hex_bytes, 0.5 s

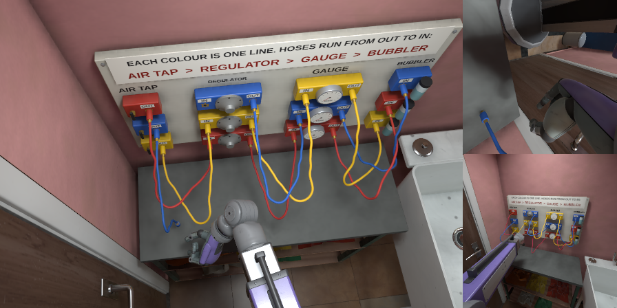R -116 1150 214, -82 54 20, 14 52 -84, 9, tips 15 28 122, 15 67 123, 6 37 87, -8 31 78, -18 32 71. Base. Camera 1277, 0 92 40, 100 0 0

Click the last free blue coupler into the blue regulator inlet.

AEC6C4AEE7D0824B61E75800800800800800800800800800800800800800800800800800800
